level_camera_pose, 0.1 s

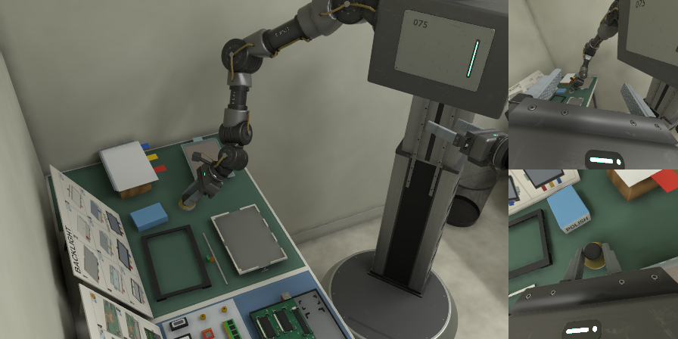R -220 1212 1270, -72 68 -13, -18 0 98, 33. L 416 706 963, -61 9 78, 76 35 55, 110. Base. Camera 1244, 0 65 76, 100 1 0
R445803567428568487482500598033 L604676491439509578576535555110 B500500500

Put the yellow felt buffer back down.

R445803568428568487482500598043 L604677491
